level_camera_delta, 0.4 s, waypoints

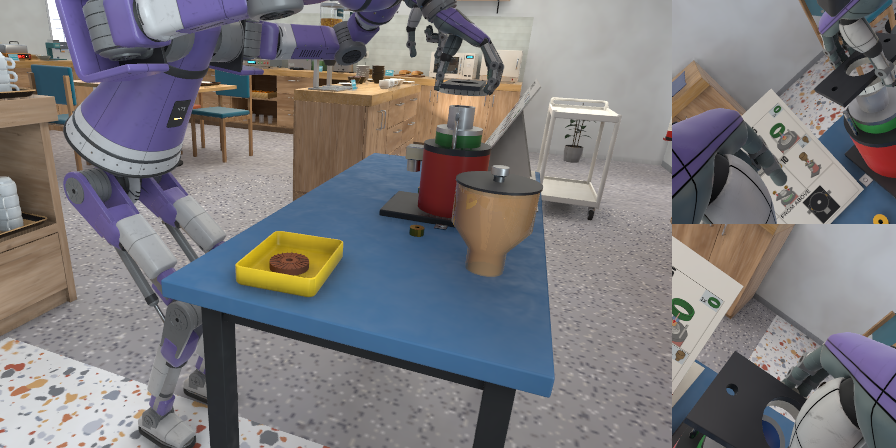R 250 53 950, 0 100 0, 93 0 -37, 82, tips 15 -1 125, 21 96 126, 4 96 125, -13 93 122. L 209 -5 1170, 0 100 0, -83 0 56, 28, tips 16 -17 124, 15 -77 125, 6 -44 74, -10 -40 66. Base. Camera 1057, 1 34 94, 100 -4 0

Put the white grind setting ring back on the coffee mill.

R501516502500500499485t500516501i499489501m501494500r500500500 L500500500500500500499t501500500i500499500m501500500r500500499 B500500500
